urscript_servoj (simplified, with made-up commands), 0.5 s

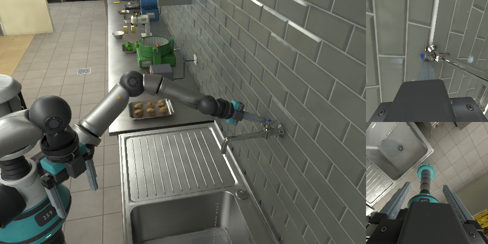R joints 156 13 -109 80 -28 102 -118, 277 -2 1527, 0 1 -100, 0 -100 -1, 80. L joints -13 127 -24 77 -135 10 -157, 470 681 1410, 73 58 -35, -10 -42 -90, 0. Torso joints 470. Camera 711 -236 2051, -44 68 -59, 84 55 0
right: servoj([2.7205, 0.2316, -1.9056, 1.3954, -0.4843, 1.7871, -2.0517])
right: rq_move(0)
left: servoj([-0.2277, 2.2236, -0.4236, 1.3379, -2.3609, 0.1810, -2.7327])
left: rq_move(255)
set_torso([0.470])

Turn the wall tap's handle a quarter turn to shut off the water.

left: servoj([-0.3254, 2.2199, -0.4160, 1.2300, -2.3232, 0.1076, -2.7312])
